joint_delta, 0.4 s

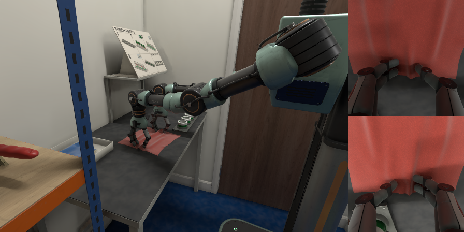R joints 50 -13 37 -9 -87 11, 639 -101 768, 1 0 -100, 100 0 1, 32, tips 0 -26 146, 12 22 146, -12 24 147. L joints 52 -14 33 -9 -86 11, 642 93 768, 0 0 -100, -100 1 0, 33, tips 0 27 146, 12 -22 146, -12 -23 147. Torso joints 673. Base. Camera 131 757 1216, 42 -84 -34, -89 -45 3

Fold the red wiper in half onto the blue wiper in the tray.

R503500491501507501490t500502499i500492500m500491499 L500501497500505500493t500500499i500508500m500508500 B500500500
